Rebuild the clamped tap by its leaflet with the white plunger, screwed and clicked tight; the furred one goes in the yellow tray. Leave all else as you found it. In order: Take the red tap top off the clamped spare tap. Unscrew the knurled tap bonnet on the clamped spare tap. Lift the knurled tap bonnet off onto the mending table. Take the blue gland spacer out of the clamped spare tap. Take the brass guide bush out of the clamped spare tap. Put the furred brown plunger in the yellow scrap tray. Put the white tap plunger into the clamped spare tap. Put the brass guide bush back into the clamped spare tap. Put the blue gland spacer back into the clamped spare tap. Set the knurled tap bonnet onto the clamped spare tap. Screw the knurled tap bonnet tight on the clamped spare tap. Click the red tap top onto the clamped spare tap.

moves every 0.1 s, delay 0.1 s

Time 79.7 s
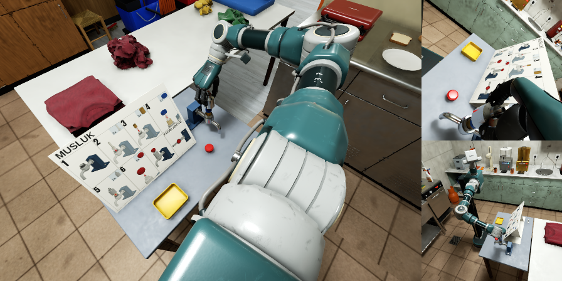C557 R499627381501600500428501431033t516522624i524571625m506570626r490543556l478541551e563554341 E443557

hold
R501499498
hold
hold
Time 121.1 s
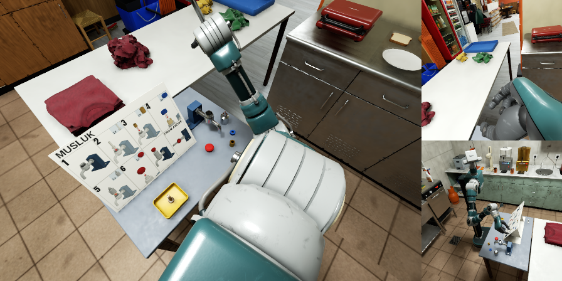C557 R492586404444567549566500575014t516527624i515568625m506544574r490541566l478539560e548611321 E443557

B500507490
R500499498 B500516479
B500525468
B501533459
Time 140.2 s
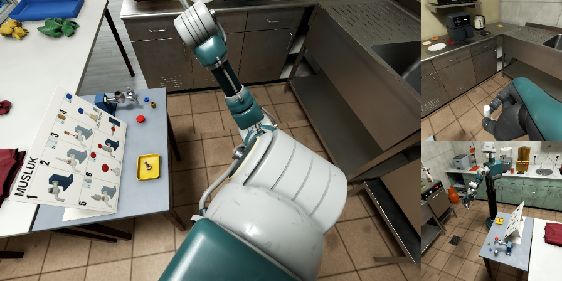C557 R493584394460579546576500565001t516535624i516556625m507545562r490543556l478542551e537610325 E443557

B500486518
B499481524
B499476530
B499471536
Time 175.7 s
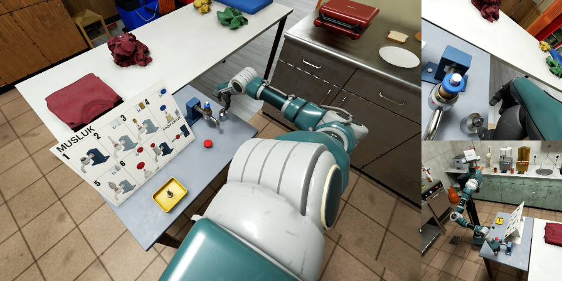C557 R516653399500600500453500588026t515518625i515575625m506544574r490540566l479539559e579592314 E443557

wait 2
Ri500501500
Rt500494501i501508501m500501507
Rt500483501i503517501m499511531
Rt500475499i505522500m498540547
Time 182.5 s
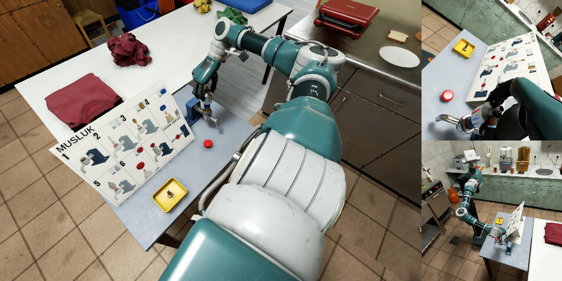C557 R498627386499600500429500430034t515522624i524572625m506570625r490543556l478542551e560569341 E443557

R499498498500465499500
R499498498500464499500
R500498498500466500500e469502510
R501498497500476500500
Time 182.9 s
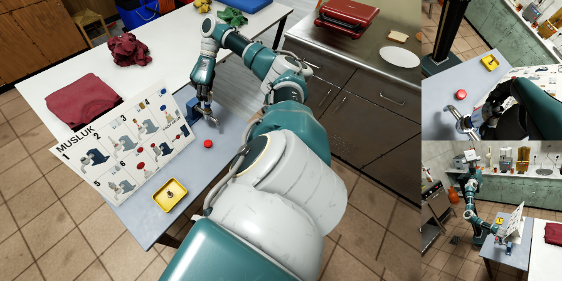C557 R497627386499600500472500404034t515522624i524572625m506570625r490543556l478542551e546575344 E443557

R501498498500489499500
Re494499502
hold
R501498498
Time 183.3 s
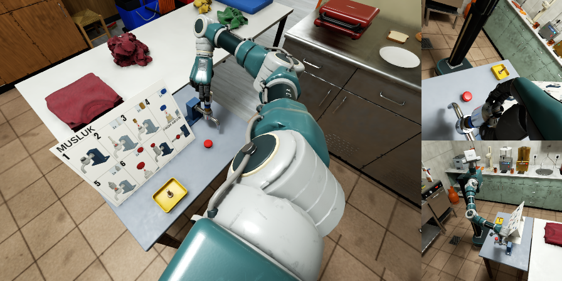C557 R497627386500600500482500402034t515522624i524572625m506570625r490543556l478542551e544574345 E443557

hold
R499499497
R498500497
R498502498e496498501
R500504498e497497502
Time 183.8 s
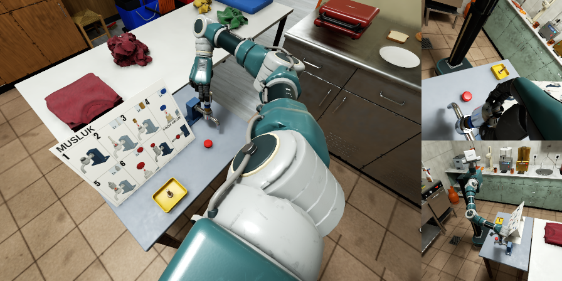C557 R497628386500600500482500402034t515522624i524572625m506570625r490543556l478542551e544574345 E443557

R501504498e498499500
R501504498
R500504498
R500504498
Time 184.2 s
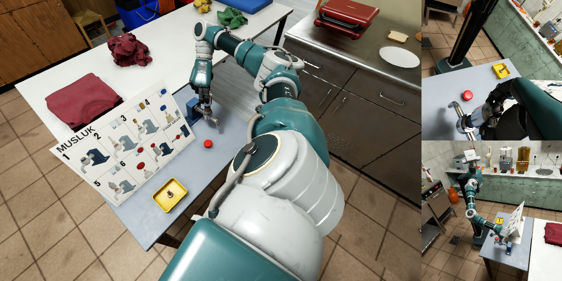C557 R497630386500600500481500402034t515522624i524572625m506570625r490543556l478542551e544573345 E443557

R501504498
R501504498
R501504497
R500504497
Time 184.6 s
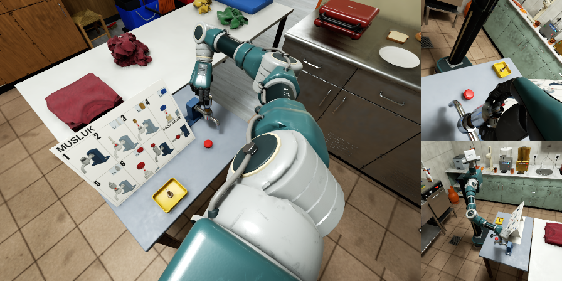C557 R497632386500600500481500402034t515522624i524572625m506570625r490543556l478542551e543574345 E443557

R500504498
R501504498
R501504498
R501504498
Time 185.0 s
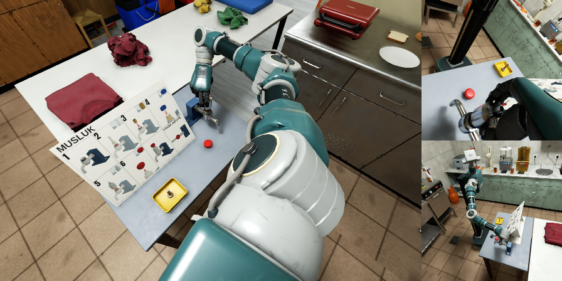C557 R497635386500600500481500402034t515522624i524572625m506570625r490543556l478542551e543576345 E443557

R500504498
R500503498
R500503498
R501504498
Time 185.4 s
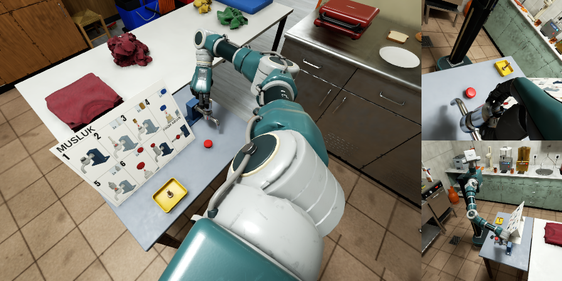C557 R497637386500600500481500402034t515522624i524572625m506570625r490543556l478542551e542576345 E443557

R501504498
R500504498
R500504498
R500504498
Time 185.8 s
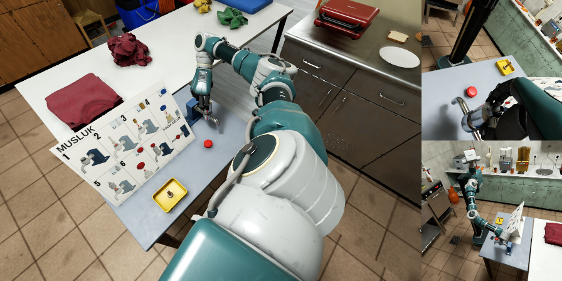C557 R497640386500600500481500402034t515522624i524572625m506570625r490543556l478542551e541577345 E443557

R501503498
R501504498
R500504497
R500504497
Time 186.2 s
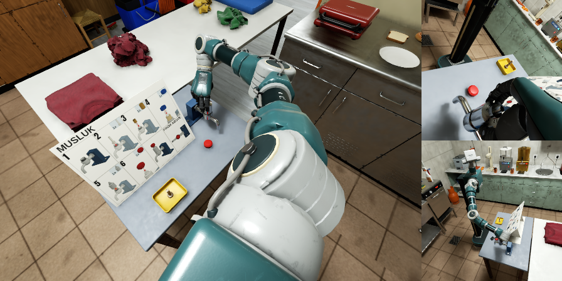C557 R497642386500600500481500402034t516521624i524571625m506569625r490543556l478542551e541578344 E443557

R500504497
R500506497
R500498497
hold
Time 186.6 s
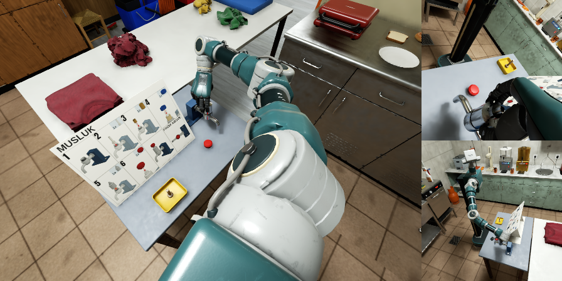C557 R497643387500600500481500402033t515521624i524571625m506569624r490543556l478542551e540579345 E443557

Rt501517496i498493499m500496499
R500498497
hold
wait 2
Re495508498
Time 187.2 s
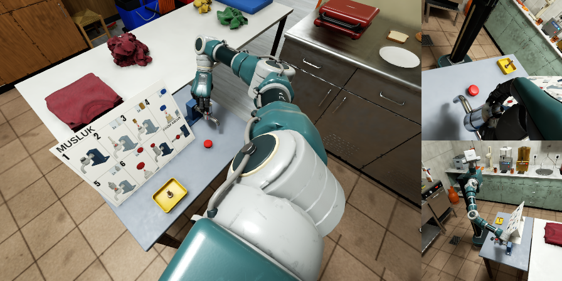C557 R497642386500600500481500402034t515521624i524571625m506569625r490543556l478542551e541579344 E443557

Re493513497
Re492514496
R499499497e492514496
Re492513496
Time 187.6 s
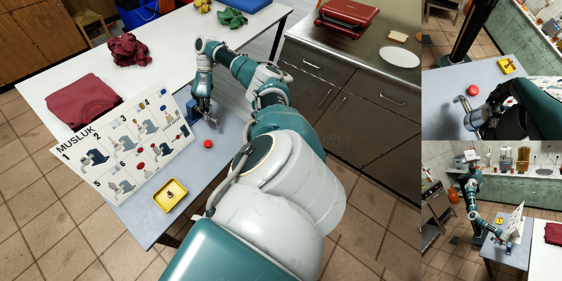C558 R497642386500600500481500402034t515521624i524571625m506569625r490543556l478542551e539583343 E443557

hold
hold
R500498497500506500500
R500498497500514500500e509497499
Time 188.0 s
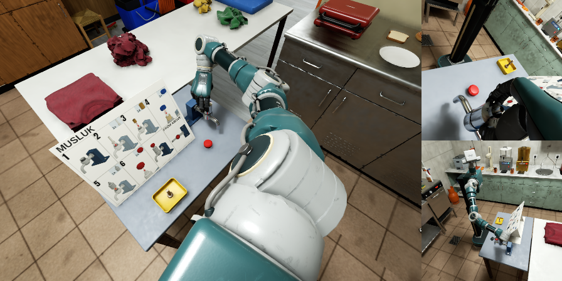C557 R497642386500600500481500402034t515521624i524571625m506569625r490543556l478542551e539586342 E443557

R500499497501524500500t501515497
R500499496501531501500
R500499496501539501500
R500499496500545501500t502515497i499495499m500497499e539503482
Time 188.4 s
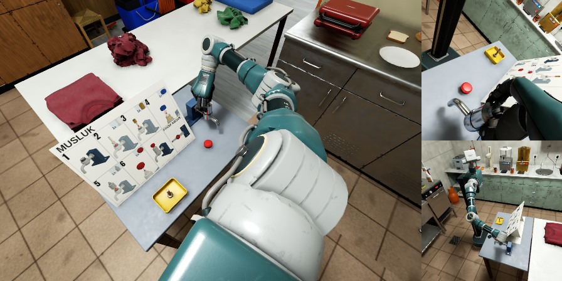C558 R497642386500600501452501412034t515521624i523570625m506569625r490543556l478542551e546585340 E443557

R500499496500548501500
R499499496500549501500
R499499495500550501500t504515497
R499499495500551501500t505515497
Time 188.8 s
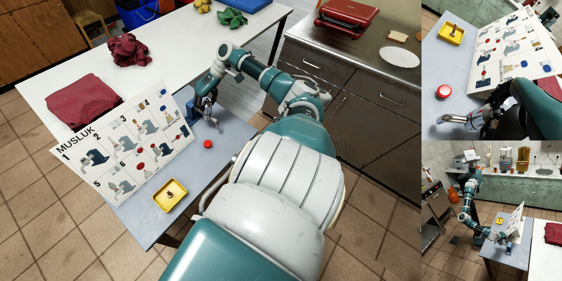C558 R497643386501600500405501470034t512520624i523570625m506569625r490543556l478542551e567586328 E443557

R499499495500551501500t506515497e528510470
R498499495501550501500t507516497i500496499e516526467
R498499495501549500500e506533468
R498498496500549501500e498530475
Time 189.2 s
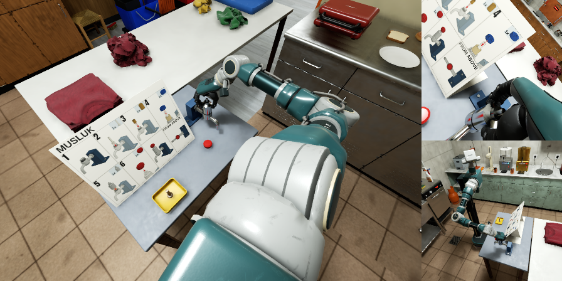C557 R497643386500600500409500542034t511521624i523570625m506570625r490543556l478542551e575594316 E443557

R498499496500549501500t508514497m500494498e491528480
R498499496501551500500e481532485
R498498497501554500500
R498498498501555500500t507511498i499492499m500491498
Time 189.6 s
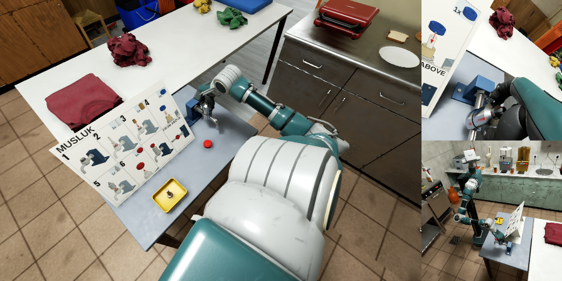C557 R498643386500600500460500592033t514524624i524572625m506573625r490543556l478542551e568607309 E443557

R498498498501556500500
R499498499501556500500
R499498499500556500500t503511498i498491498
R499498499500550500500e448511512
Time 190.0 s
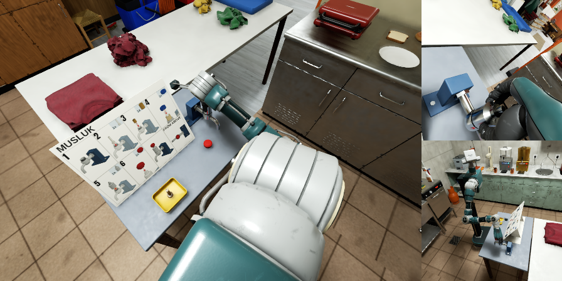C557 R498643386500600500529500596033t517523624i524572626m506571626r490543556l478542551e553616310 E443557

R499498499501541500500
R500497499501526500500t501511497i499492498m500493497
R500497498500511500500
hold
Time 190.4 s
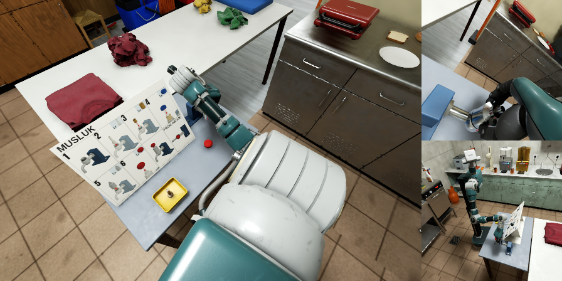C557 R498643386499600500578500563033t517523624i523572626m506571625r490543556l478542551e535620313 E443557

hold
R500497499500498499500t500511498i499493499m501494498
R500498499500494499500t500505499i500497499m500497499
R500498498501488500500t500499500i500501500m500501500
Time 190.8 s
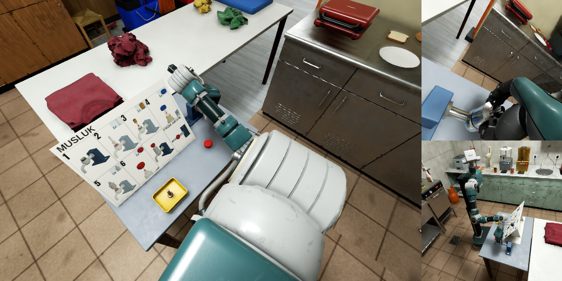C557 R498643386500600500577500564034t517523624i523572625m506571625r490543556l478542551e536620313 E443557

R500498498501481501500i500501500
R499498498500472500500t500498500i500502500m500502500
R499499498500463500500t500498500i500502500m500502500e540490495
R500500498499455500500t500496500i500504500m500503500
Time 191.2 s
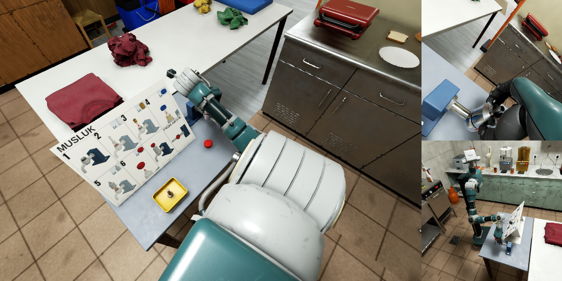C557 R498643386500600500558500582037t517521624i524574626m505573625r490543556l478542551e543619312 E443557

R500500498499450500500t499495500i500504500m500505500r500498504l500498504
R500500498500447500500m501505500r500499504l500499503
R499500498500447501500t498497501m501503500r500498507l501498506
R500499498500447501500r500500504
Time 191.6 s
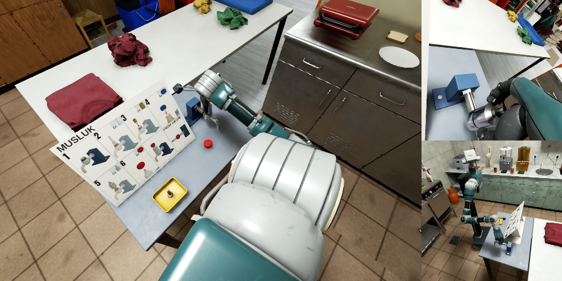C557 R498643386501600500490501600047t517517624i524578626m506578625r490542559l478541553e563611310 E443557

R500499498500448501500t499499500m500499500r500500504l500500503
R501499499500449501500r500500502l500500502
R501499500499451501500r500500502l500500502e507469522
R501499500499452501500l501499502
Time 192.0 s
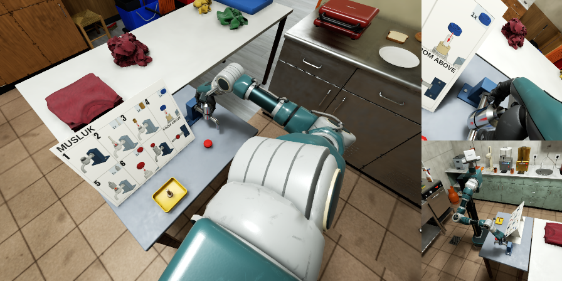C557 R497643386501600500418501558049t515515624i524579625m506579625r490541564l478540558e576593317 E443557

R500500500500452500500r500499501
R500500500500451500500r500499501
R500499500499449500500
R501498500499449500500
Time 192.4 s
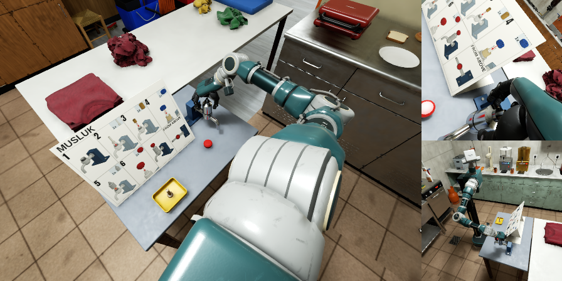C557 R497643386501600501400501490049t515515624i524579625m506579625r490540566l479539559e568587328 E443557

R501498500499451500500
R501499499499451500500
R501499498500451500500
R501498498500453500500
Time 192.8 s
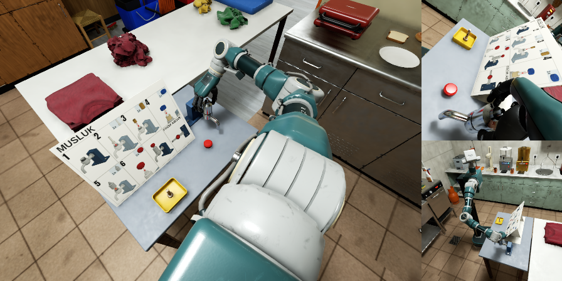C557 R497643386500600500433500426049t515515624i524579625m506579625r490540566l479539559e551585339 E443557

R501498498500458499500
R500499498500468499500e470495512
R500500498500483499500
hold
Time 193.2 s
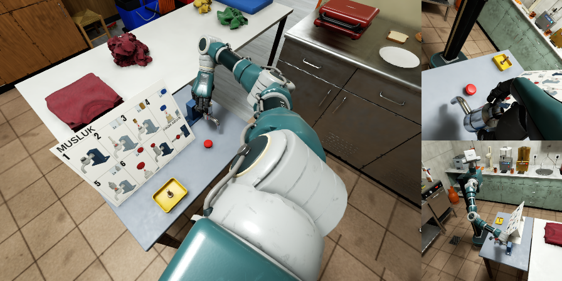C557 R497643386499600500477500403049t515515624i524579625m506579625r490540566l479539559e541584342 E443557

R501499498500500499500
R501499498
Rt500504500i500495500m500495500
Rt500505500
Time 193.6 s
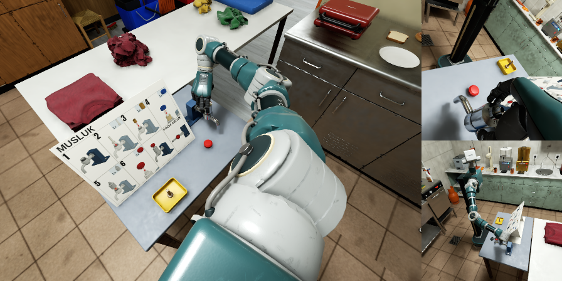C557 R497643386500600500481500402049t515515624i524579625m506578625r490540566l479539559e539584343 E443557

Rt500505500i500495500m500495500
Rt500504500i500495500m500495500
Rt500504500i500495500m500495500
Rt500499500i500494500m500495500
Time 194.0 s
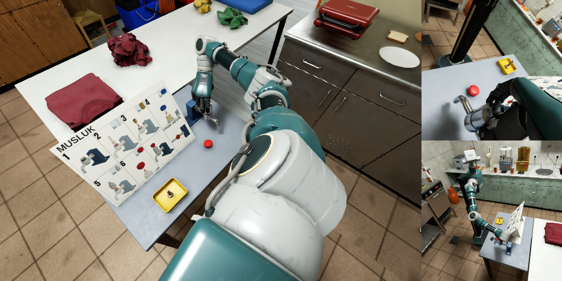C557 R497643386500600500481500402037t515519624i524572626m506572626r490540566l479539559e539584343 E443557

Rt500502500i500498500m500499500
Rt500508499i499497499m500497499r500500499l500500499
Rt501514497i499495498m500495497r500500497l500500497
Rt501515497i499494498m500494497l501500497
R500499498500505500500t501515497i499492498m500492497r500500497
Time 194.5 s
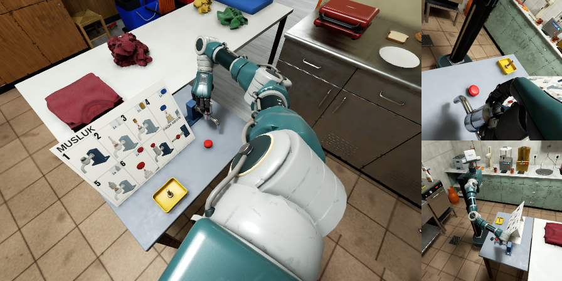C557 R497643386500600500481500402034t515521624i524571625m506570625r490540563l479539557e539584343 E443557

R500499497500518500500m500492498r500500497l501501497
R501499497501531500500
R501499497501541501500r500500497
R501499497501545501500r500500497l500500498e544489488
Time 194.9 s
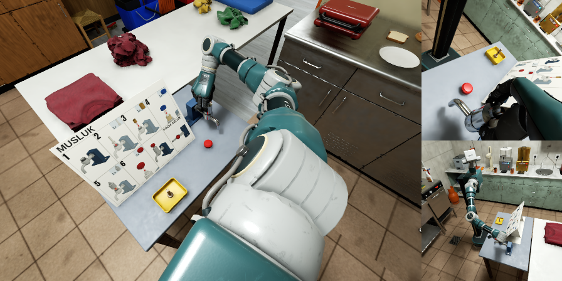C557 R497643386500600500444501417034t514521624i524570625m506569625r490540560l479540554e550584340 E443557

R501499497500543501500
R500499496500540501500
R499500496500539501500t504515497r499501498l500501498e533497482
R500500496500540500500e530507477
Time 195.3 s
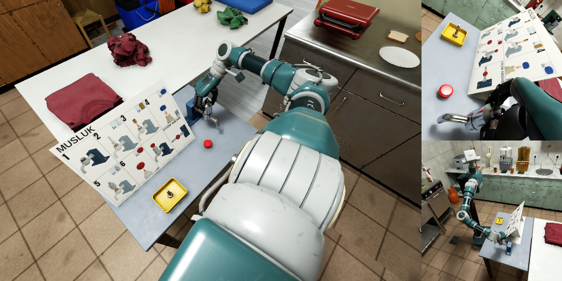C557 R497643386500600500407500463034t513520624i524569625m506569625r490540558l479540552e566578334 E443557

R500500496500542500500e528509475
R500500496501543500500t506516497i499495499r500502499l500501499
R500500495501544501500
R500500495500544501500e516515476
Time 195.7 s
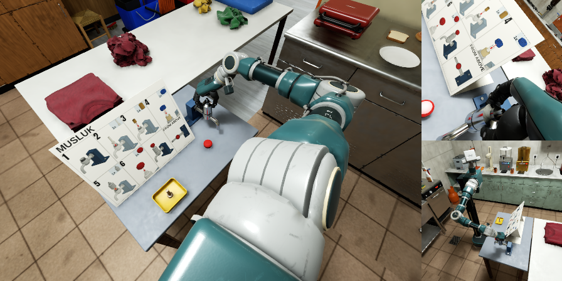C557 R497643386500600500403500525034t512520624i523569625m506569625r490542556l478542551e577580324 E443557

R500499495500544501500e506533473
R500499496500545500500e498538475
R499499496501546500500t507514497i499493498e490535482
R499499496501547500500
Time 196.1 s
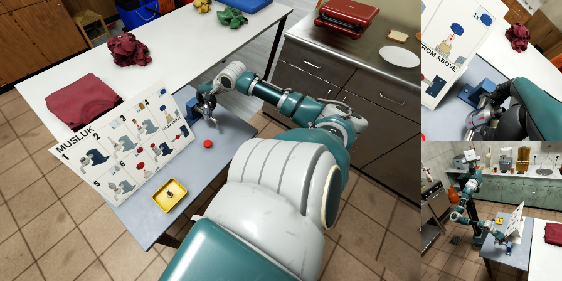C558 R498643386500600500438500579033t513522624i523570625m506571626r490543556l478542551e577593314 E443557

R499499496501549500500
R499499497500551500500
R499499497500552500500t505512498i499490498m500489497
R499499498500552499500
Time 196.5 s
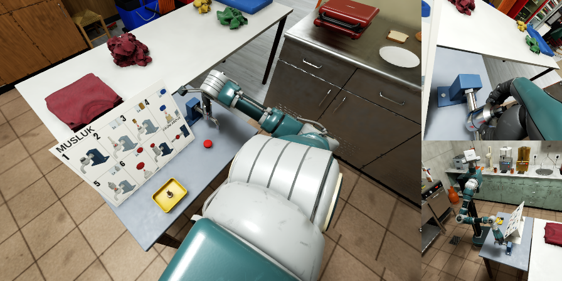C557 R498643386499600500497500600033t516523624i524571625m506572626r490543556l478542551e569604312 E443557

R499498498500551499500e449521511
R499498498500548499500
R499498499500542500500t501513497m500491497
R499498498500532500500
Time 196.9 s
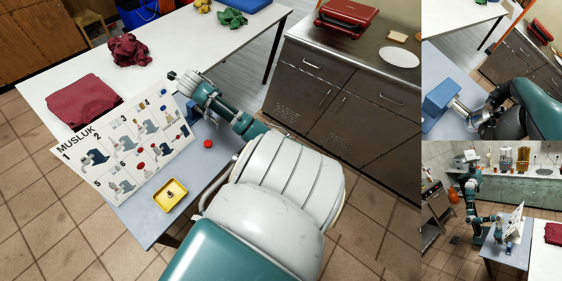C557 R498643386499600500568501573033t517522624i524570625m506570626r490543556l478542551e545615316 E443557

R499498498500517499500
hold
hold
R500498498500497500500t501512498i499493499m500493498
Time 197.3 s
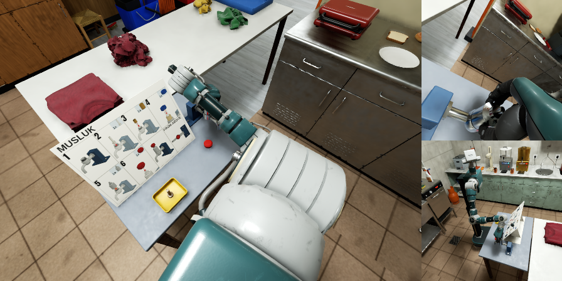C557 R498643386500600500579500562033t517522624i524570625m506570626r490543556l478542551e540616317 E443557

R500498498501494500500t500505499i500497499m500497499
R499498498501488500500t500499500i500501500m500501500
R499498499500481500500m500501500e522494500
R499499499500472500500t500498500i500501500m500501500
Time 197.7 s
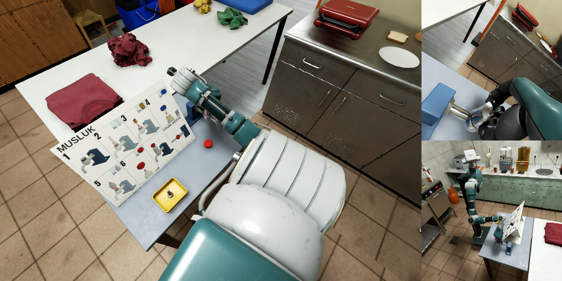C557 R498643386500600500570500572036t517521624i524572625m506572626r490543556l478542551e543616316 E443557

R500499498500463500500t500497500i500502500m500501500
R500500497499455500500t499495500i500504500m500504500
R500500497499450500500t499495500i500506500m500508499r500498503l500499501e550474493
R499500497500447500500t499497500i500504500r500498506l500498505
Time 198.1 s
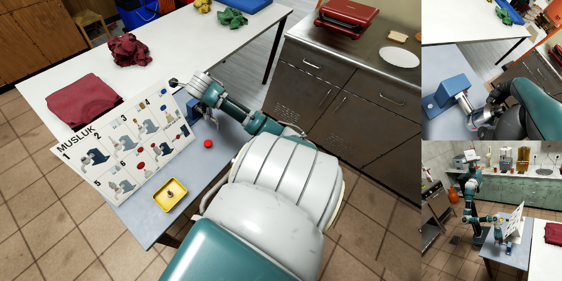C557 R498643386501600499510501599045t517516624i524576626m506577626r490542556l478541551e564607314 E443557

R499499498500447501500m500503499r500499505l500499504
R500499498500448501500t499499500m500499500r500500503l501499506
R501499499500450501500r500500502
R501499499500453500500t499500500r500500502l501499504
